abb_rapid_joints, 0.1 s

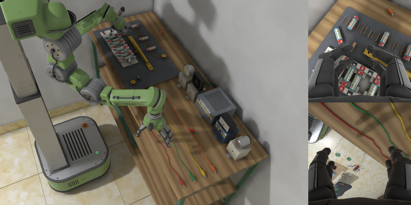R joints 52 -14 65 67 116 148 117, 331 -540 91, 1 -11 -99, 63 -77 9, 126, tips 18 -74 147, 18 74 147, -18 74 147, -18 -74 147. L joints -8 -28 54 91 127 105 -92, 527 225 95, 53 28 -80, 47 -88 0, 30, tips 18 23 146, 18 -23 147, -18 -23 147, -18 23 147. Torso joints 734. Base. Camera -49 -1109 1206, 33 52 -78, 88 -47 6
T_ROB_R: MoveAbsJ [51.5,-13.8,65.0,67.0,115.5,148.2,116.9], vmax, fine, tool0;
T_ROB_R: g_MoveTo 126.1;
T_ROB_R: Set_thumb [18.4,-73.8,146.7];
T_ROB_R: Set_index [18.4,73.7,146.7];
T_ROB_R: Set_middle [-18.4,73.7,146.7];
T_ROB_R: Set_ring [-18.4,-73.7,146.7];
T_ROB_L: MoveAbsJ [-7.7,-28.0,54.4,91.3,126.7,104.7,-91.7], vmax, fine, tool0;
T_ROB_L: g_MoveTo 30.2;
T_ROB_L: Set_thumb [18.4,23.1,146.5];
T_ROB_L: Set_index [18.4,-23.1,146.7];
T_ROB_L: Set_middle [-18.4,-23.1,147.0];
T_ROB_L: Set_ring [-18.4,23.4,146.8];
Set_torso [734.1];
Set_base [0.0,0.0,0.0];

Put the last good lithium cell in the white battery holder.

T_ROB_L: MoveAbsJ [-1.9,-21.4,53.3,85.0,123.4,105.5,-88.0], vmax, fine, tool0;
T_ROB_L: g_MoveTo 30.0;
T_ROB_L: Set_thumb [18.4,23.4,146.4];
T_ROB_L: Set_index [18.4,-22.5,146.7];
T_ROB_L: Set_middle [-18.4,-22.8,146.9];
T_ROB_L: Set_ring [-18.4,23.9,147.3];
Set_base [0.2,-0.2,0.0];
